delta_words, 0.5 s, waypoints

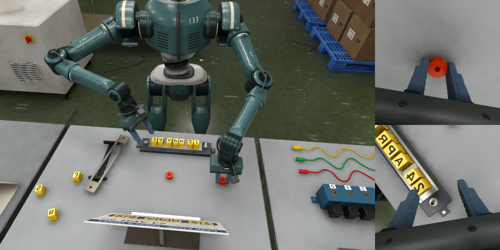R -155 729 657, 38 90 -21, -49 1 -87, 61. L 148 805 509, -1 100 -1, -100 -1 7, 27. Base. Camera 822, 1 71 71, 100 -2 0

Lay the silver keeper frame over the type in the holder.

R left 70 near 29 cw 34 tipleft 1 L right 0 close 26 B500500500
